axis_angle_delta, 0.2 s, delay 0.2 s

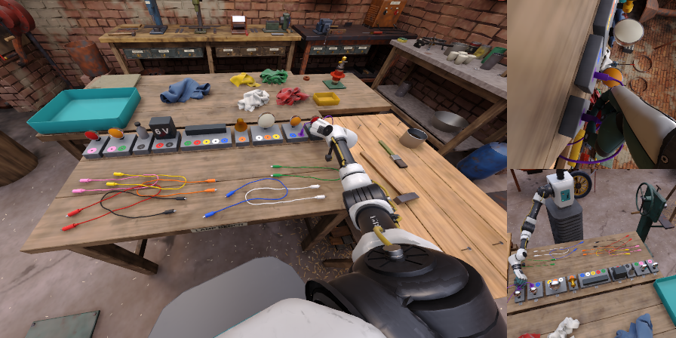R 618 -639 847, 58 -65 -50, 76 65 4, 1, tips 16 34 106, 18 56 108, 7 45 63, -10 43 56, -22 42 51. Base. Camera 98 -35 1391, 57 -27 -77, -39 -92 3

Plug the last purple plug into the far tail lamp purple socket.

position: -0.7 -0.1 -1.3; rotation: 0.51 0.86 0.10 0.7; gripper: 0.0; thumb: 0.4 1.8 -1.1; index: 0.4 -1.9 -1.3; middle: 0.0 0.0 0.0; ring: 0.0 0.0 0.1; little: 0.0 0.0 0.0
base: 0.0 0.0 0.0
